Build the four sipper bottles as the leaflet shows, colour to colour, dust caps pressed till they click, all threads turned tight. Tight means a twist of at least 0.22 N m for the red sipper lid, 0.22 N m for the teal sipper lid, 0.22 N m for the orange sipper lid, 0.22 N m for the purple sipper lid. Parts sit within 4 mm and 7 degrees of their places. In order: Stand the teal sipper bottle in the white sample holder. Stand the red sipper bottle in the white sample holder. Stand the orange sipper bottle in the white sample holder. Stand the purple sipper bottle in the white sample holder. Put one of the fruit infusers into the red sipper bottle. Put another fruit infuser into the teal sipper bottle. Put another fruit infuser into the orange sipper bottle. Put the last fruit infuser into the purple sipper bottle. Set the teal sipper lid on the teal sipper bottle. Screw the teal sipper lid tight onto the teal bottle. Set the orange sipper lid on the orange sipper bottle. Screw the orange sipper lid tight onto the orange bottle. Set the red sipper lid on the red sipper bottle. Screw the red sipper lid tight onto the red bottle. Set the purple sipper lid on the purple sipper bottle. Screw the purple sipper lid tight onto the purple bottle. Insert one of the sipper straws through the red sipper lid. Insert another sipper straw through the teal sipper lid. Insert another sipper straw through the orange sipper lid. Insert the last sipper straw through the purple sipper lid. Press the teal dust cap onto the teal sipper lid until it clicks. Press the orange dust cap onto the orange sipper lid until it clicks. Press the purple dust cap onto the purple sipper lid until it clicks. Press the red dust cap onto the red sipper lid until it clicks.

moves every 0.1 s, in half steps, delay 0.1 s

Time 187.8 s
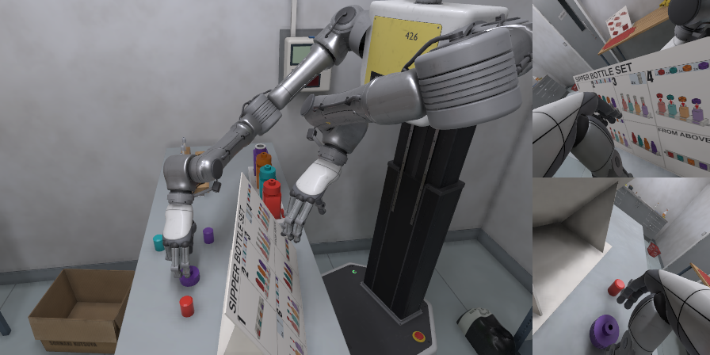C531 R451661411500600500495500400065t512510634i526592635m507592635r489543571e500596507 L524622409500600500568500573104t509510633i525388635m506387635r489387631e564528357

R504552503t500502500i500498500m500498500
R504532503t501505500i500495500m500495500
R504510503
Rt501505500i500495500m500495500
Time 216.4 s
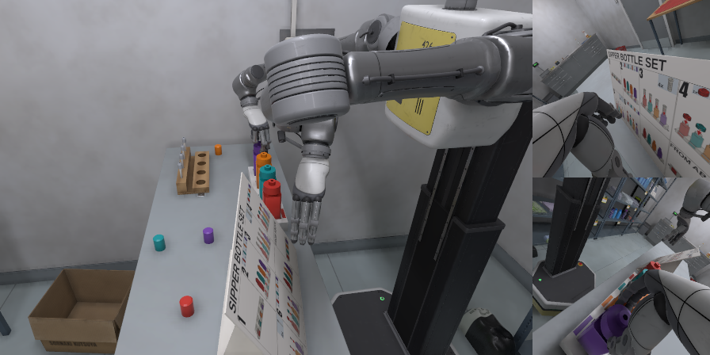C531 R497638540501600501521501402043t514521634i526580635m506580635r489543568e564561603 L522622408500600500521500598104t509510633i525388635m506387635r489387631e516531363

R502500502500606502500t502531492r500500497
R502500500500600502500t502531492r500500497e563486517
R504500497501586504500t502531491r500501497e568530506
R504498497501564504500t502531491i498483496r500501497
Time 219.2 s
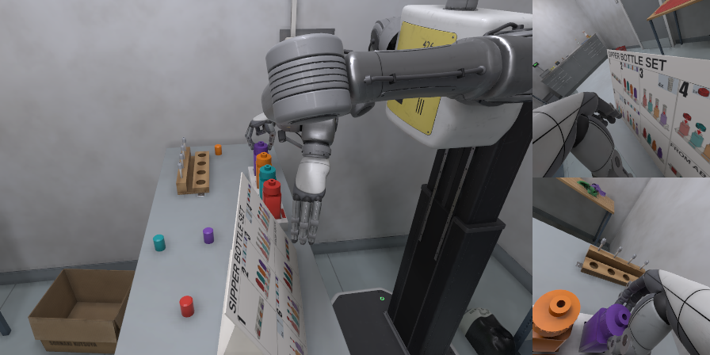C531 R497638539500600500404500527043t514521634i526580635m507579635r489547560e594608580 L522622408500600500521500598104t509510633i525388635m506387635r489387631e516531363

R502498500500526500500t502531491
R504498497500520500500t502531491m500485496
Rt502532491
Rt502531491
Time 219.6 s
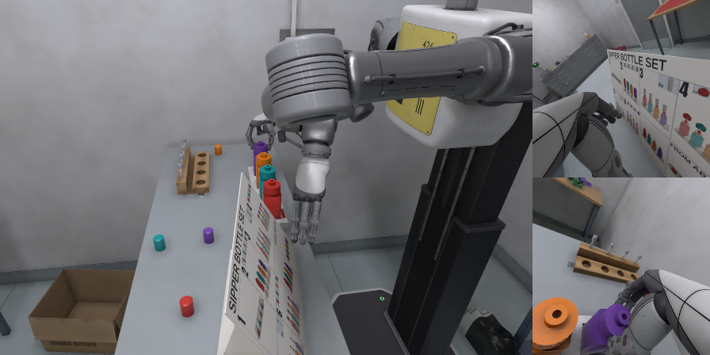C531 R497638540500600499408500539043t514521634i527579635m508580635r489547560e593611576 L522622408500600500521500598104t509510633i525388635m506387635r489387631e516531363

Rt503531491
Rt502522495i497488498m499489497
R502498498t500507499i499496499m500497499
Rt500499500i500501500m500501500
hold
Ri500501500m500501500
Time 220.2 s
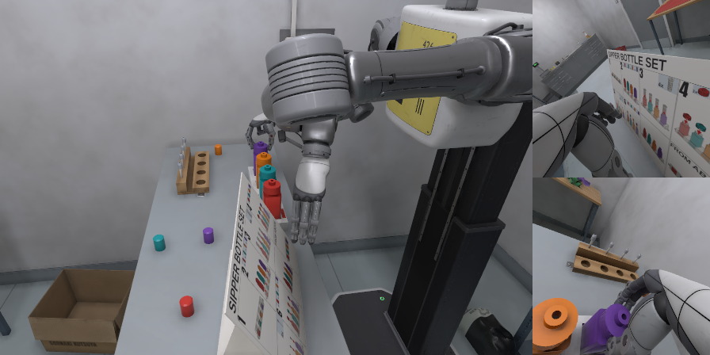C531 R497638540500600499408500539047t513519634i528581635m508582635r489547560e593612576 L522622408500600500521500598104t509510633i525388635m506387635r489387631e516531363

Rt500499500i500501500
Rt500497500i500503500m500503500
Rt499493500i499507500m499507500r500498503
R502496500t499494500m499508500r500497507
Rt500497500i498504500m499504500r500497507
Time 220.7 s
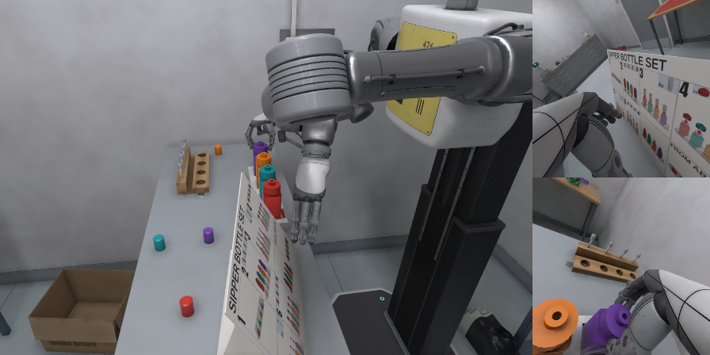C531 R497638540500600499408500540056t513514634i527586636m508587635r489545562e593612576 L522622408500600500521500598104t509510633i525388635m506387635r489387631e516531363

R502492498m499500500r500499506
R504474497t500501500r500500504
R504454499r500500503
R502446498r500500502e470486513
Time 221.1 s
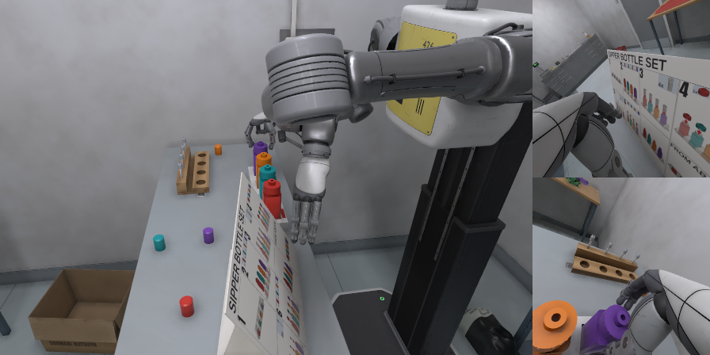C531 R498634540500600499408500540059t512513634i526589635m507588635r489543570e591611577 L522622408500600500521500598104t509510633i525388635m506387635r489387631e516531363

R502452498
R502472500
hold
hold
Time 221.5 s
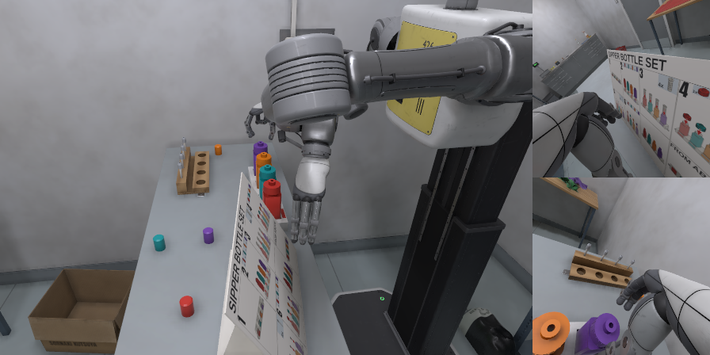C531 R497626540500600499408500540059t512513634i526589635m507588635r489543571e587609578 L522622408500600500521500598104t509510633i525388635m506387635r489387631e516531363

hold
Rt500499500i500501500m500498499
Rt499494501i498508501m499484493
Rt497486501i494516501m499466475
Rt497480499i492519499m500463456
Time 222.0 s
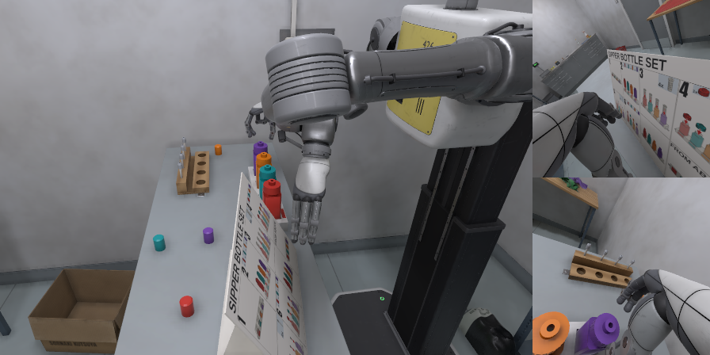C531 R497626540500600499408500540061t511507635i523597637m506571627r489543571e587609578 L522622408500600500521500598104t509510633i525388635m506387635r489387631e516531363

Rt497483498i493515498m501476455
Rm501492475
Rm501499489
Rm500500495
